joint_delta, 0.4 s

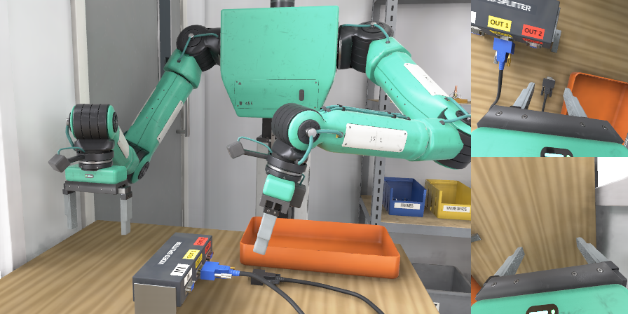R joints 26 22 -16 97 30 -115 20, 581 -289 66, 0 0 -100, 0 -100 0, 110. L joints 54 25 -65 91 64 -84 -28, 602 50 81, 3 -26 -97, -100 -9 0, 61. Torso joints 700. Camera 1280 162 343, -96 -23 -17, -24 97 1

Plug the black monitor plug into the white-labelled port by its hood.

L475494488467483534472491
